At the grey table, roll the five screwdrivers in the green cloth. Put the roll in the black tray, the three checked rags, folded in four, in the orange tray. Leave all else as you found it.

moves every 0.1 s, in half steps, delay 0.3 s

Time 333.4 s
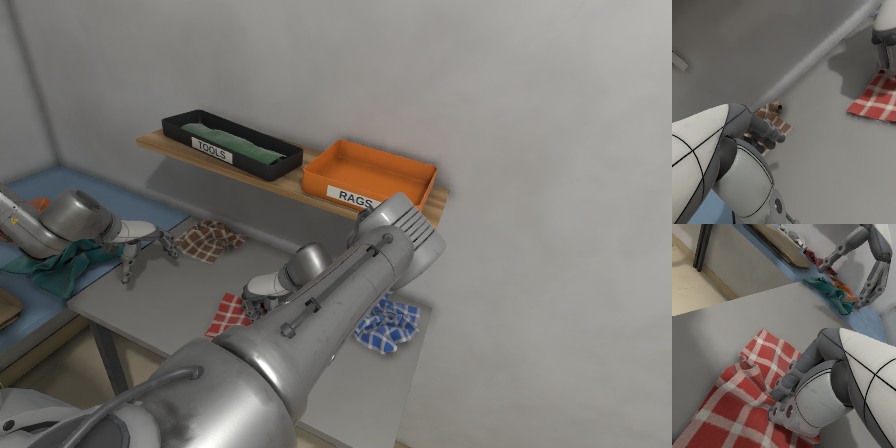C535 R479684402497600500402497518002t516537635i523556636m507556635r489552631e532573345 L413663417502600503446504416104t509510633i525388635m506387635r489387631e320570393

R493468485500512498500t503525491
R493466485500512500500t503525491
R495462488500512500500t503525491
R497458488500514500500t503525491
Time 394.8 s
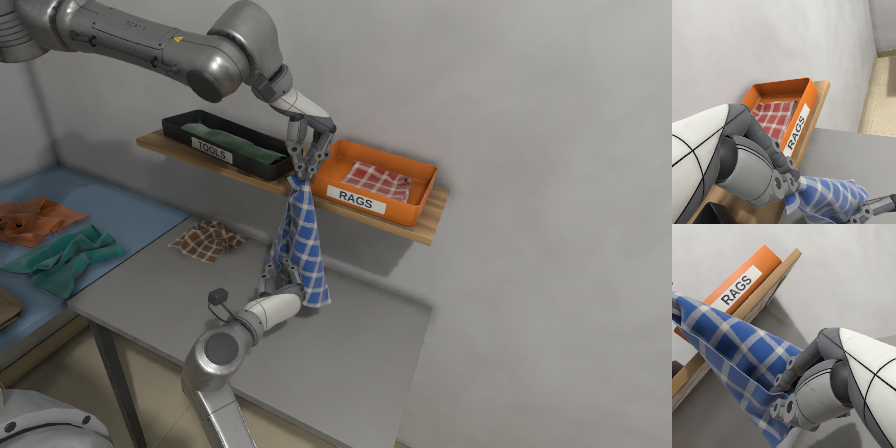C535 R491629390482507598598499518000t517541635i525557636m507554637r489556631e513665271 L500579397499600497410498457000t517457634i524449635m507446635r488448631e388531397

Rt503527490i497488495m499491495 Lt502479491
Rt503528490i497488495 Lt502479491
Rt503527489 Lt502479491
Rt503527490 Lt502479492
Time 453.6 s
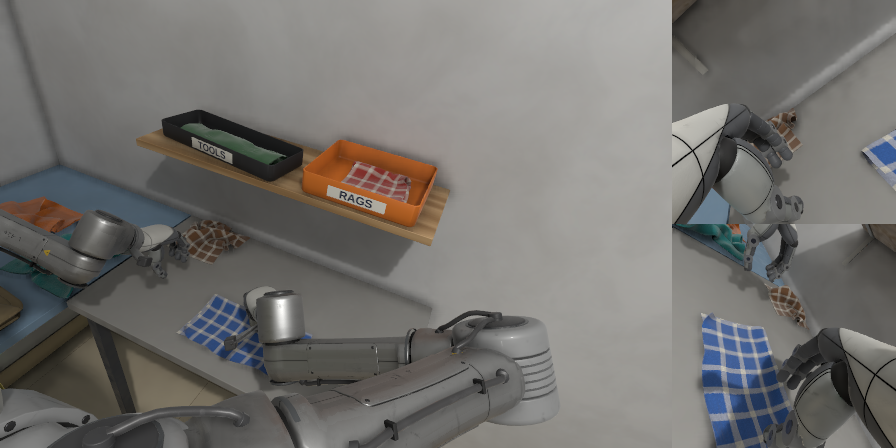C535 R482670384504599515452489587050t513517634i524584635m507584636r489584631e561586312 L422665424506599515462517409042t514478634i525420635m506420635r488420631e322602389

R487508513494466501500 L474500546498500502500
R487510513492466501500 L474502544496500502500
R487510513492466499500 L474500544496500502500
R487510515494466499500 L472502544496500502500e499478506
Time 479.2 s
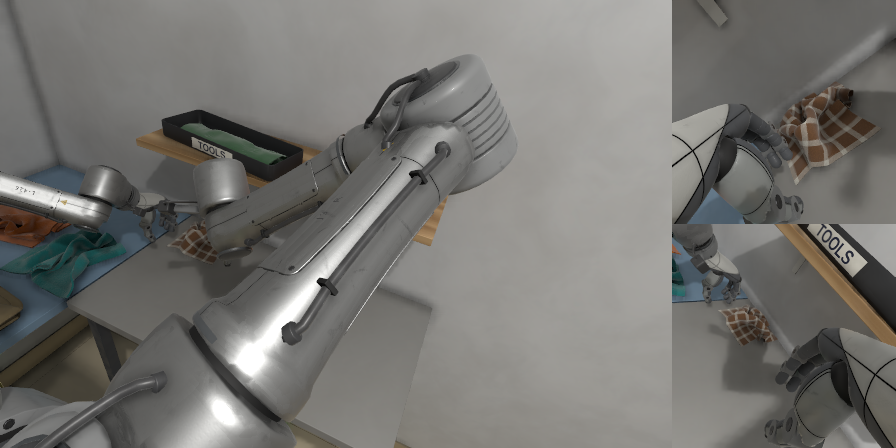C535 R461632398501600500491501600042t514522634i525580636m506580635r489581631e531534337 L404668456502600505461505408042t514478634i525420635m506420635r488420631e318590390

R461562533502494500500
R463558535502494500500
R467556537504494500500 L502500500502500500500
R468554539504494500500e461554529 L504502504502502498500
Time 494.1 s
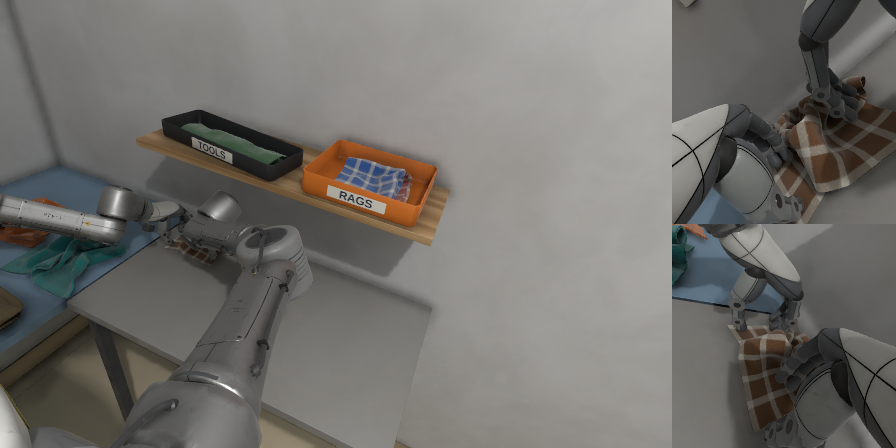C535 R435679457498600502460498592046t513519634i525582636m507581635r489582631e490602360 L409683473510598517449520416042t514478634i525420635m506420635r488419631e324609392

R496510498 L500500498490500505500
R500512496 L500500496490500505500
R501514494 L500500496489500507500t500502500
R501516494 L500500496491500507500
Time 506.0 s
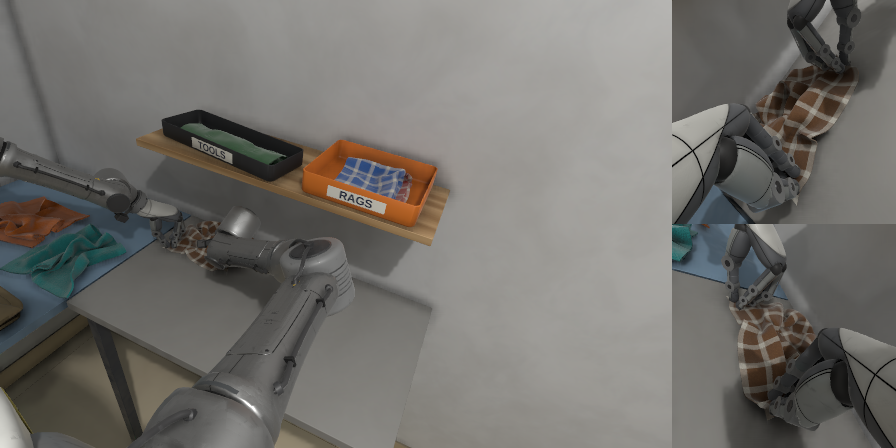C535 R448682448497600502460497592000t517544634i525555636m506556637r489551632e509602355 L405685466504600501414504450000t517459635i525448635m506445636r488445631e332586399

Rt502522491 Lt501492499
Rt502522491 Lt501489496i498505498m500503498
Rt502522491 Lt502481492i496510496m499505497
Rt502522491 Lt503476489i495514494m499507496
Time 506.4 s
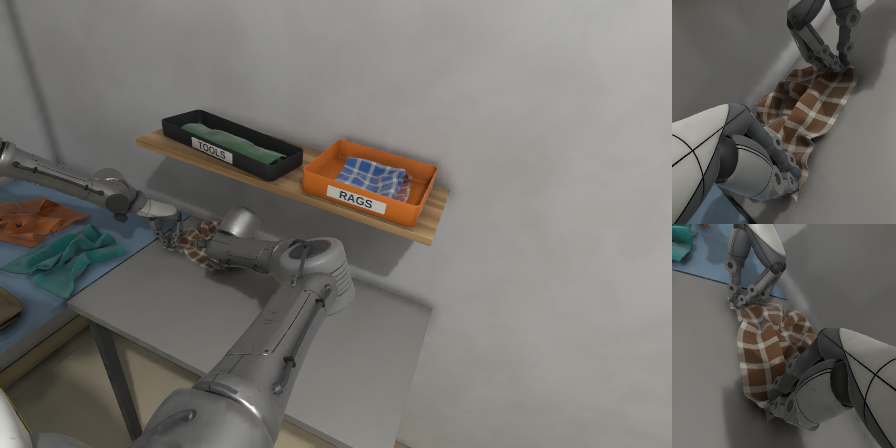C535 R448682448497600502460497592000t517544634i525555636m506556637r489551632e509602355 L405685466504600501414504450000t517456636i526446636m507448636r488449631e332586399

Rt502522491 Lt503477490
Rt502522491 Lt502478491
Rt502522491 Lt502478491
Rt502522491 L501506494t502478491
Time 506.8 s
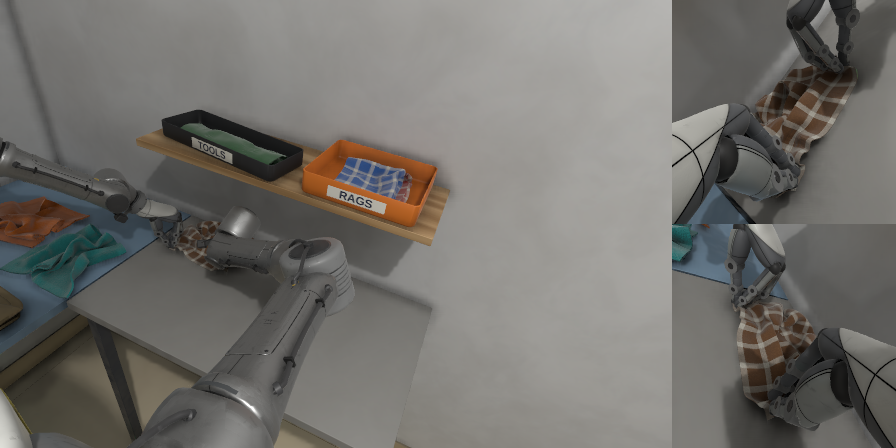C535 R448682448497600502460497592000t517544634i525555636m506556637r489551632e509602355 L405685466504600500414504450000t518453634i525445636m506450635r488449631e332586399

R502498496t502522491 L501504494t502478491
R503496494t502522491 L501498492t502478491
R503494490t502522491 L501492490t502478491e504496502
R503492488t502522491 L503486490t502479491e504488500
R504490482t502522491 L503478486502502500500t502479491
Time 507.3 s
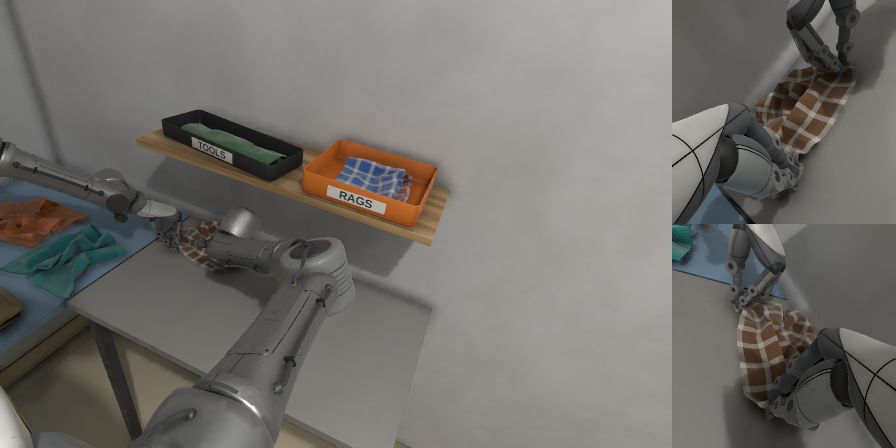C535 R449682448497600502460497592000t517544634i525555636m506556637r489551632e509602355 L405685466505600500414504450000t518452634i524444636m506450635r488449631e332586399

R506488478500502500500t502522491 L506476480502504502500t502479491
R506484474498504498500t502522491 L506476474t502479491
R506482472t502522491 L510476473500504502500t502479491
R507482470500502498500t502522491 L508476473500506502500t502479491
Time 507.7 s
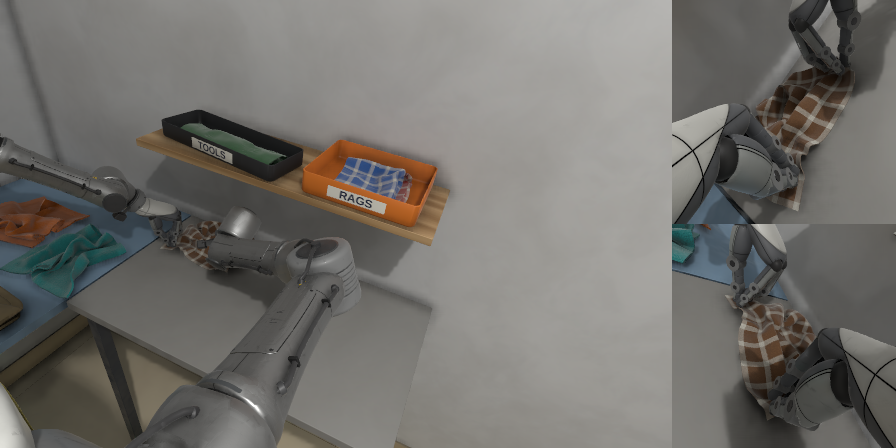C535 R449680446497600503461497592000t517544634i525555636m506556637r489551632e512601354 L405682464504600501413504451000t518452634i524444636m506451634r488449631e331582398

R506484472500502498500t502522491 L508478475t500502500i500501499m501494501r500496500
R506488478t502522491 L506482476502504500500i501501499
R503490486500502500500t502522491 L504488482t500502500m500495501
Rt502522491 Lt500500499
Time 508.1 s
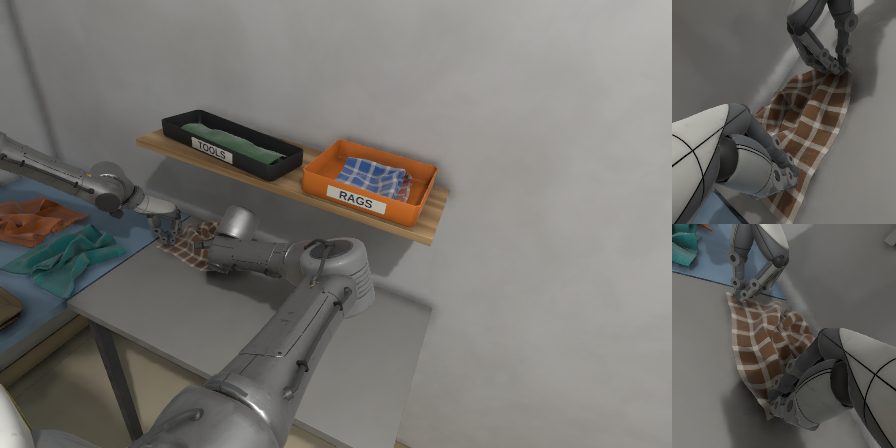C535 R450677440499600502463498593000t517544634i525555636m506556637r489551632e517599352 L406677459503600501411503454000t518453635i524444636m506450635r488448631e330577397

Rt502522491 L503498494t500498499i499503499m500498501
Rt502522491 Lt501497499i499504499
R500498496t502522491 Lt501496499m500501500
Rt502522491 L503498494500500502500
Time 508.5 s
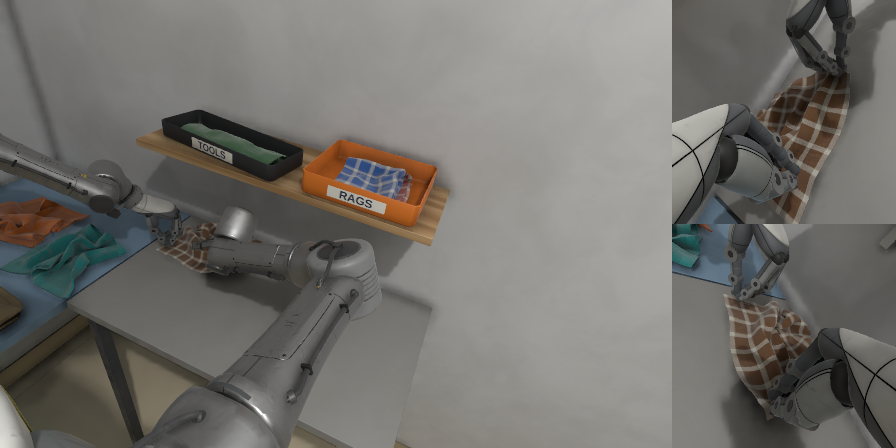C535 R451676439499600502463498593000t517544634i525555636m506556637r489551632e519598352 L406676458503600501411503455000t518454634i526443636m506446635r488445631e329576397

Rt502522491 Lt501497499i499503499
Rt502522491
R500498496t502522491
Rt502522491
Rt502522491
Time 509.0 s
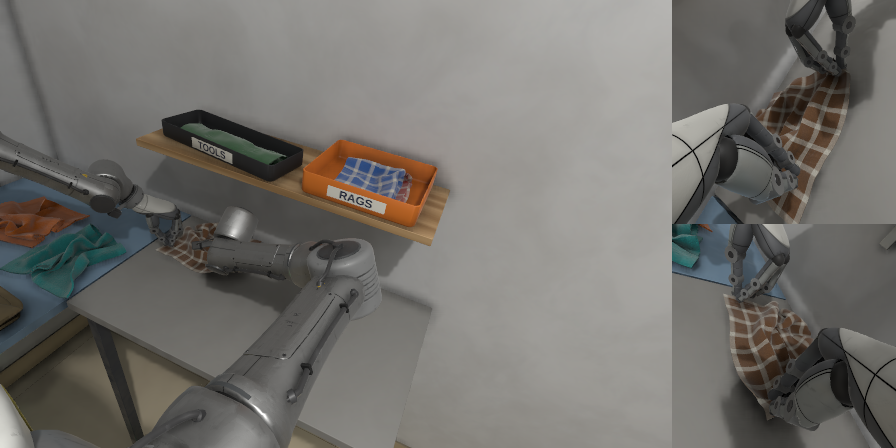C535 R450676439499600502463498593000t517544634i525555636m506556637r489551632e519598352 L407676458502600501411502455000t518454634i526444636m506447635r488445631e329576397

R502498496t502522491
Rt502522491
Rt502522491 Lt501497499i499502499
Rt502522491
Rt502522491
Rt502522491 Li500503499
Rt502522491
Rt502522491
Rt502522491
Rt502522491
Rt502522491
Rt502522491
Rt502522491
Rt502522491
Rt502522491
Rt502522491
Rt502522491
Rt502522491
Rt502522491
Rt502522491
Rt502522491
Rt502522491
Rt502522491
Rt502522491
Rt502522491
Rt502522491
Rt502522491
Rt502522491
Rt502522491
Rt502522491
Rt502522491
Rt502522491
Rt502522491
Rt502522491
Rt502522491
Rt502522491
Rt502522491
Rt502522491
Rt502522491
Rt502522491
Rt502522491
Rt502522491
Rt502522491
Rt502522491
Rt502522491
Rt502522491
Rt502522491
Rt502522491
Rt502522491
Rt502522491
Rt502522491
Rt502522491
Rt502522491
Rt502522491
Rt502522491
Rt502522491
Rt502522491
Rt502522491
Rt502522491
Rt502522491
Rt502522491
Rt502522491
Rt502522491
Rt502522491
Rt502522491
Rt502522491
Rt502522491
Rt502522491
Rt502522491
Rt502522491
Rt502522491
Rt502522491
Rt502522491
Rt502522491
Rt502522491
Rt502522491
Rt502522491
Rt502522491
Rt502522491 Lm500499500
Rt502522491 L502498498500498500500t499504500i500496501m501494501r500494501
Rt502522491 L502498500500496500500t497517501i502484502m501486501r500487500
Rt502522491 L502500502500494498500t496527500i501474501m500477501r500475501
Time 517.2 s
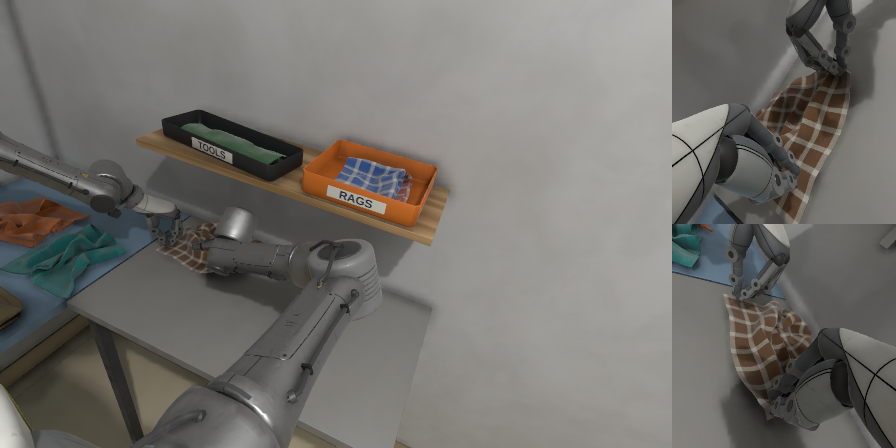C535 R451676439499600502463498593000t517544634i525555636m506556637r489551632e519598352 L407676458502600501411502455000t518454634i526444636m506447635r488445631e329576397

Rt502522491 L502502504500494498500t496523499i500478499m500483499r500481500
Rt502522491 L501504506500492500500i498487498m500485499r500489499
Rt502522491 L501502508500492500500t499505500i498496499r500494499e513506507
Rt502522491 L501502506502492500500e511508507
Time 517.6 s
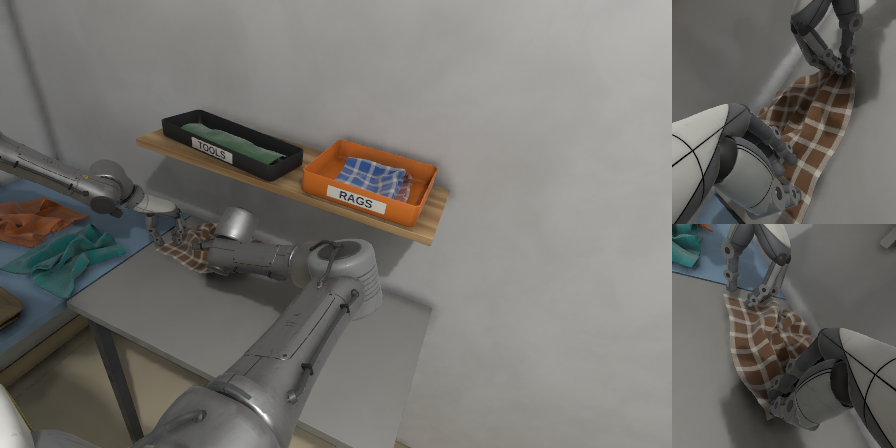C535 R451676439499600502463498593000t517544634i525555636m506556637r489551632e519599352 L407676459503600501413503452038t514477634i527421637m507426636r488423632e329577397

Rt502522491 L501502506502492498500t500500501m500498500
Rt502522491 L501504506500492498500t500499500i500501499
Rt502522491 L501504508500492500500
Rt502522491 L501504506500492500500
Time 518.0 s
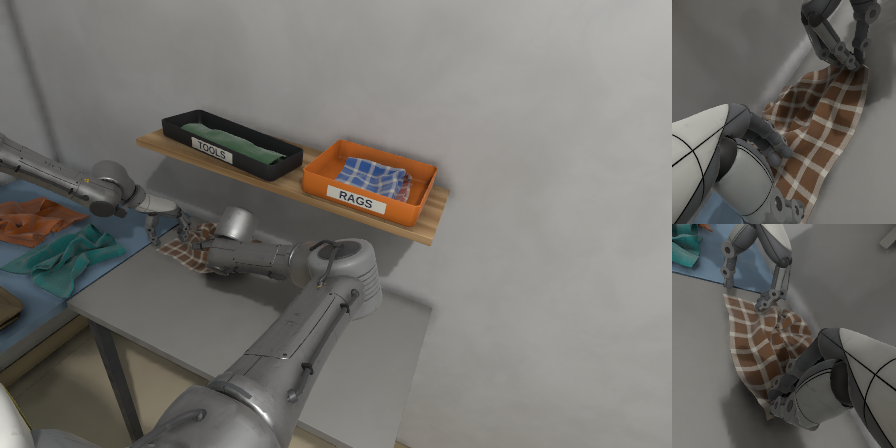C535 R451676439499600502463498593000t517544634i525555636m506556637r489551632e519598352 L407677461503600501416503447049t513482634i525417636m507418635r488417631e330578398

Rt502522491 L501502506500492498500
Rt502522491 L501502506500492498500
Rt502522491 L501502506502492500500
Rt502522491 L501502508502492500500
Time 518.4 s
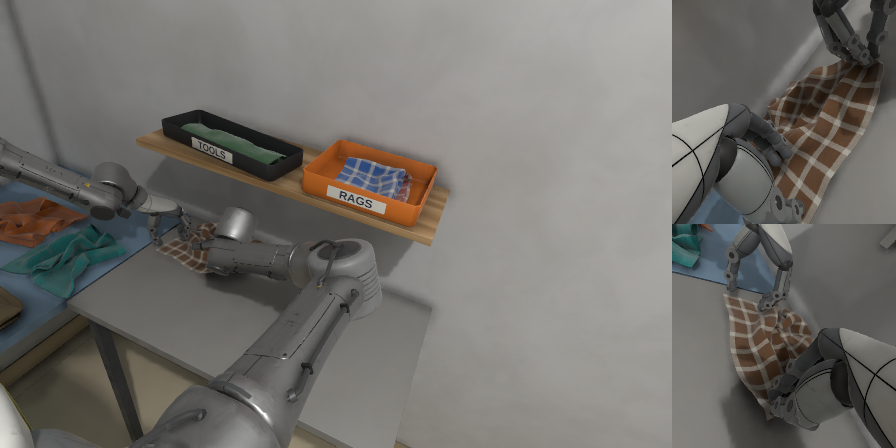C535 R451676439499600502463498593000t517544634i525555636m506556637r489551632e519598352 L407678464504600501419504442048t513481634i525418635m507417635r488417631e330581398

Rt502522491 L499504508500492500500
Rt502522491 L502506504500494498500
Rt502522491 L502510502500496500500
Rt502522491 L500514500
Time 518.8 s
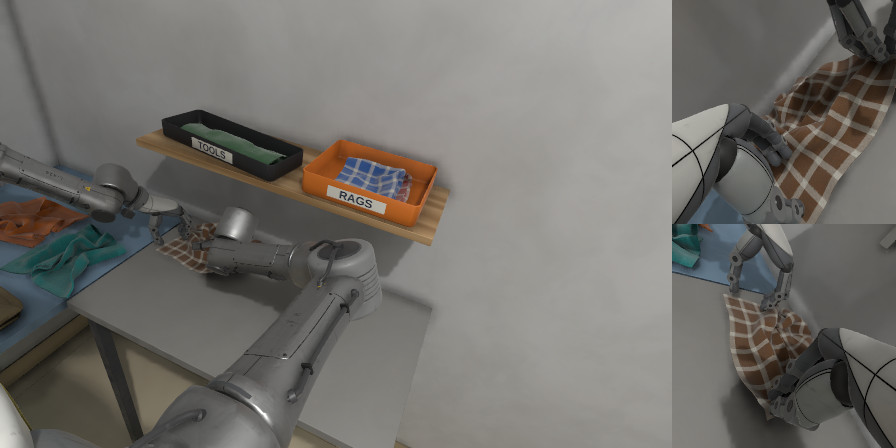C535 R451676439499600502463498593000t517544634i525555636m506556637r489551632e519598352 L407680466504600501422504437048t513481634i525418635m507417635r488417631e329584398

Rt502522491 L502516498
Rt502522491 L502518496
Rt502522491 L503516494
Rt502522491 L500512496
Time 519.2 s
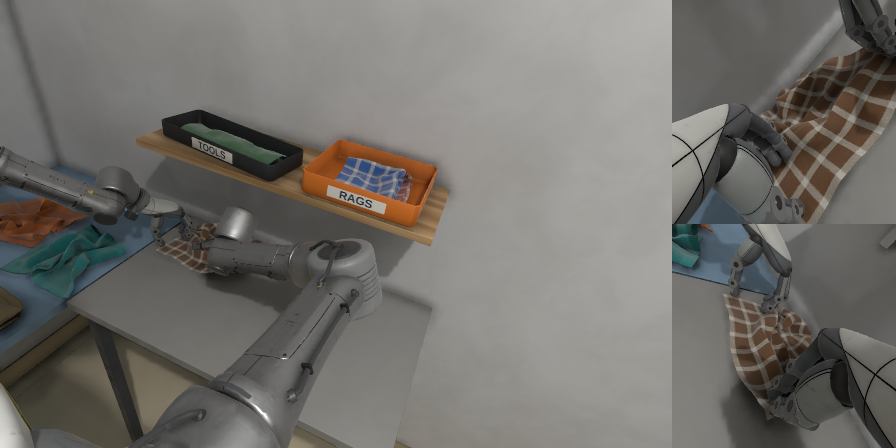C535 R451676439499600502463498593000t517544634i525555636m506556637r489551632e519598352 L407683467504600501423504436048t513481634i525418635m507417635r488417631e330587398

Rt502522491 L500508496
Rt502522491 L500510496
Rt502522491 L500512496
Rt502522491
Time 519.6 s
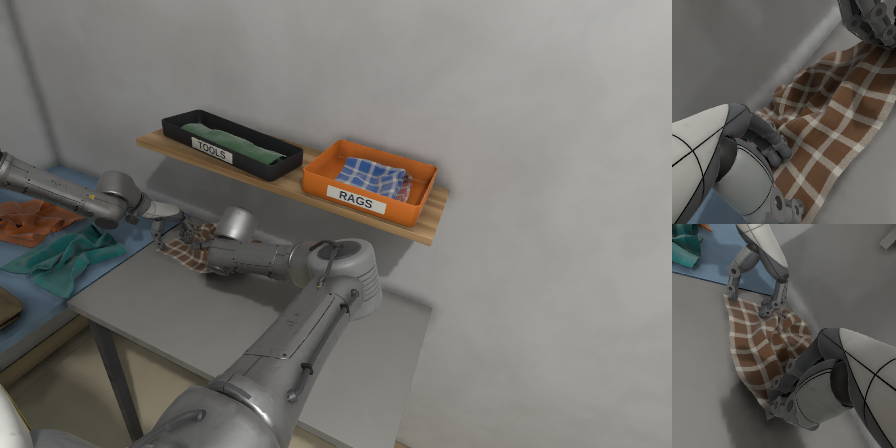C535 R451676439499600502463498593000t517544634i525555636m506556637r489551632e519598352 L407685467504600501423504436048t513481634i525418635m507417635r488417631e330589398

Rt502522491
Rt502522491
Rt502522491
R500498498t502522491 Lm500501500r500502500
R498498498t502522491 Lt501496500i500504500m500505500r500505500
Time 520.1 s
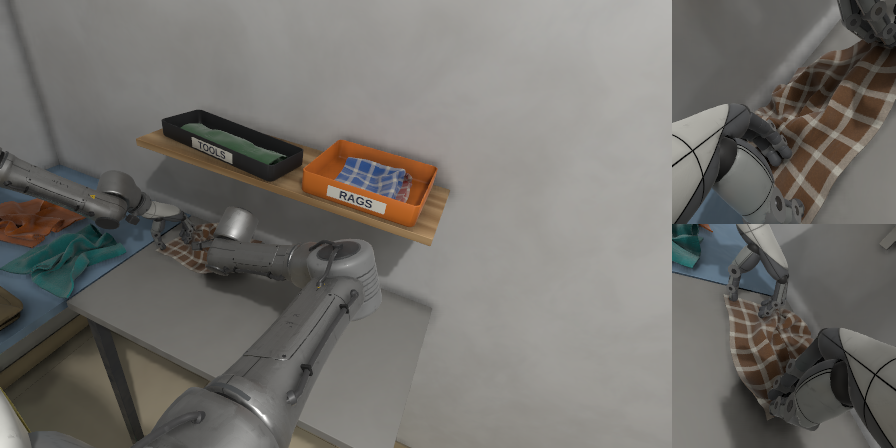C535 R451676439499600502463498593000t517544634i525555636m506556637r489551632e519599352 L407685467503600501423503436048t513481634i525418635m507417635r488417631e331589399

R496500500t502522491 L499512494
R494502501t502522491 L497512494i500504500m500505500r500505500
R492504501t502522491 L497510494i500504500m500505500r500505500
R492504503t502522491 L497510494m500505500r500505500
R492504503t502522491 L495510492t500497500i500504500m500505500r500505500
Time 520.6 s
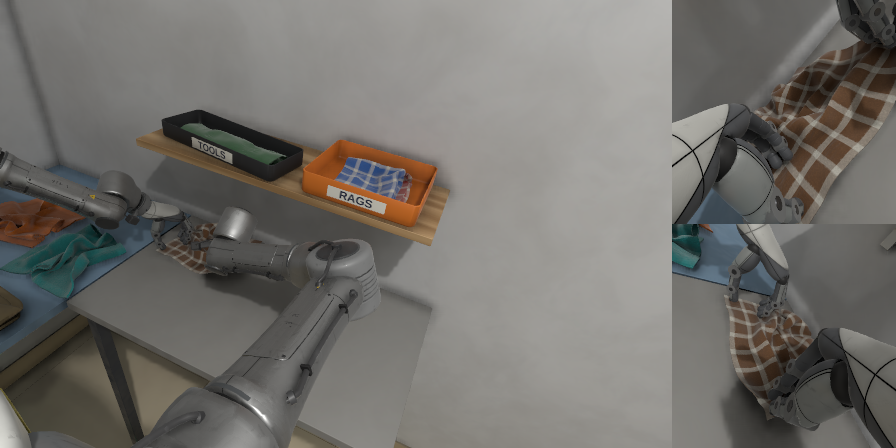C535 R450676439499600502463498593000t517544634i525555636m506556637r489551632e518599352 L407685466503600501423503436041t514479633i525421635m507422635r488422631e331589398

R492504501t502522491e483498509 L495510492t500497501i500503500m500505500r500505500
R490504501t502522491e483498507 L495510492t500498501i500504500m500505500r500505500
R492504501t502522491e486502505 L497510492t500498501m500505500r500505500
R492504503t502522491e483508507 L497510492t500497500i500503500m500505500r500505500
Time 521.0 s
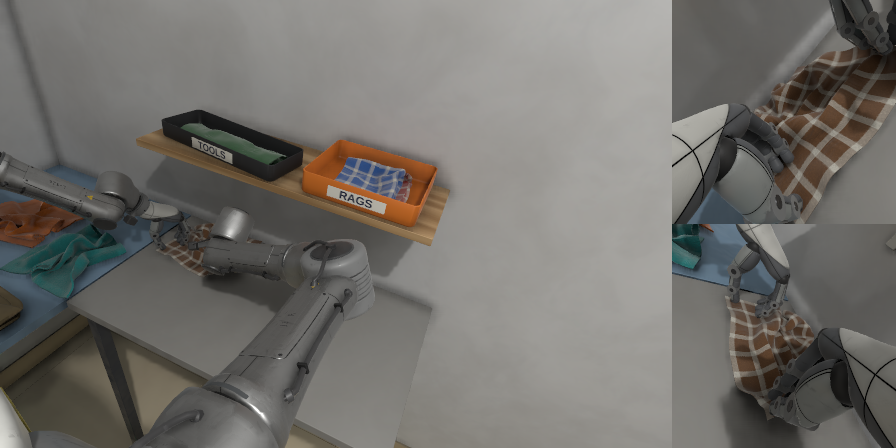C535 R448677440499600502463498593000t517544634i525555636m506556637r489551632e516599353 L406685466503600501423503436032t514475633i525426635m507429635r488429631e329589398

R492504501t502522491 L497510490500498498500i500503500m500505500r500505500
R490504501t502522491 L497510490t500498501i500503501m500505500r500505500
R492504501t502522491 L495510492t500498501i500503500m500505500r500505500
R494502501t502522491 L495510492t500499501i500505500m500505500r500505500
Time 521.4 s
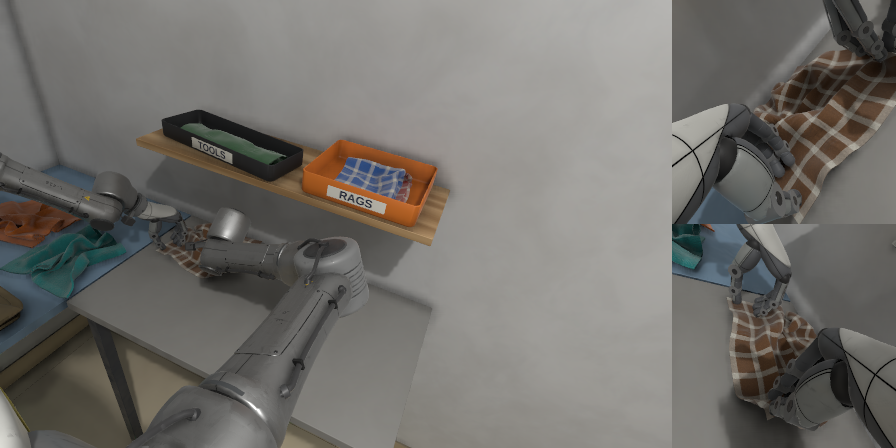C535 R446678441499600502463498593000t517544634i525555636m506556637r489551632e513600354 L405685465504600501423503436022t515471633i525430635m507435635r488435631e328589397

Rt502522491 L495510492t500498501i500506500m500505500r500506500
R500500498t502522491 L495510492t500498501m500505500r500506500
Rt502522491 L495510492t500498501i500505500m500505500r500506500
Rt502522491 L495510492t500497501i500506500m500506500r500505500
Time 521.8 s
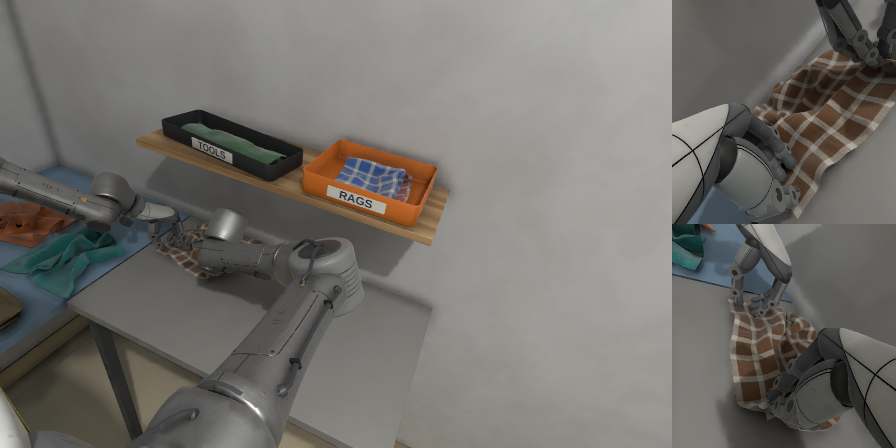C535 R444679441499600502463498593000t517544634i525555636m506556637r489551632e512601354 L404685464504600501424504436012t516466633i525435635m507441635r488442632e326590396

Rt502522491 L497510492t500497501i500506500m500506500
Rt502522491 L497512492t501496501i500506500
Rt502522491 Lt501495500i500506499
Rt502522491 Lt501495500i500506499
